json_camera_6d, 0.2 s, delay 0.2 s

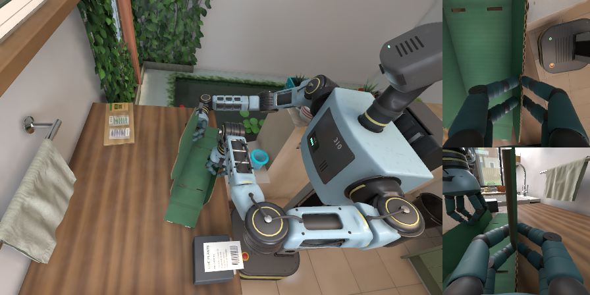R -121 -47 888, -21 77 -60, -97 -26 0, 0, tips 19 -6 129, 19 6 130, -19 7 130, -19 -5 130. L -19 88 826, -25 60 76, 95 32 5, 0, tips 18 12 128, 19 -3 125, -19 -3 125, -19 12 129. Base. Camera 743, 18 -62 -76
{"right": {"position": [-0.121, -0.047, 0.888], "rotation": [0.153, -0.576, -0.803, -0.966, -0.260, 0.003], "gripper": 0.000, "thumb": [0.019, -0.006, 0.129], "index": [0.019, 0.006, 0.130], "middle": [-0.019, 0.007, 0.130], "ring": [-0.019, -0.005, 0.130]}, "left": {"position": [-0.019, 0.088, 0.826], "rotation": [0.209, -0.732, 0.648, 0.946, 0.318, 0.055], "gripper": 0.000, "thumb": [0.018, 0.012, 0.128], "index": [0.019, -0.003, 0.125], "middle": [-0.019, -0.003, 0.125], "ring": [-0.019, 0.012, 0.129]}, "base": [0.000, 0.000, 0.000]}

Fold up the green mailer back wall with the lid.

{"right": {"position": [-0.122, -0.046, 0.890], "rotation": [0.147, -0.535, -0.832, -0.964, -0.265, 0.000], "gripper": 0.000, "thumb": [0.019, 0.021, 0.111], "index": [0.019, -0.034, 0.094], "middle": [-0.019, -0.034, 0.091], "ring": [-0.019, 0.034, 0.095]}, "left": {"position": [-0.014, 0.066, 0.778], "rotation": [0.220, -0.785, 0.580, 0.944, 0.320, 0.076], "gripper": 0.017, "thumb": [0.018, 0.026, 0.129], "index": [0.019, -0.021, 0.128], "middle": [-0.019, -0.021, 0.128], "ring": [-0.019, 0.026, 0.129]}, "base": [0.000, 0.000, 0.000]}
